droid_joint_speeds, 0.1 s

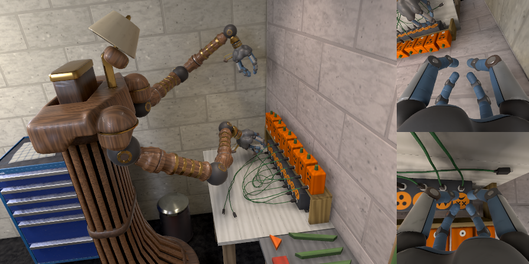R joints -12 55 -70 77 2 -81 27, 771 307 79, 78 10 -62, 34 76 56, 30, tips 0 -26 178, 27 1 178, 1 23 177, -23 -1 177. L joints 63 93 -54 80 85 -100 -42, 772 535 498, 42 -11 -90, -45 84 -31, 34, tips 0 27 179, 27 0 178, 0 -27 179, -27 0 179. Torso joints 310. Base. Camera 364 -1204 986, 2 90 -44, 99 -7 -10

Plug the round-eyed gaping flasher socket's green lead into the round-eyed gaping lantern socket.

[0.41, -0.11, -0.11, 0.57, 0.30, 0.29, -0.58, 0.82, 0.000, 0.000, 0.000, 0.000, 0.000, 0.000, -0.003, 0.013, 0.005, 0.000, 0.000, 0.000, 0.00, 0.00, 0.00, 0.00, 0.00, 0.00, 0.00, 0.82, 0.000, 0.000, 0.000, 0.000, 0.000, 0.000, 0.000, 0.000, 0.000, 0.000, 0.000, 0.000, 0.000, 0.000, 0.000, 0.00]
